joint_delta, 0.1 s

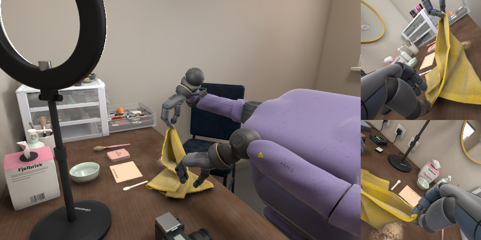R joints 120 68 -61 126 78 -94 55, 558 -301 155, 8 1 -100, 100 0 8, 0, tips 14 35 105, 26 43 106, 7 43 106. L joints 114 22 -79 103 68 -56 33, 618 -50 75, 14 -20 -97, -58 77 -25, 19, tips 17 -23 105, 26 -58 106, 7 -58 106. Torso joints 62. Camera 894 401 420, -45 -84 -30, -88 47 1

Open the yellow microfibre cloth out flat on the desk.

Rt507529484i500482487m500490494 L461514497538396534567499t500500500i500500499m500500499
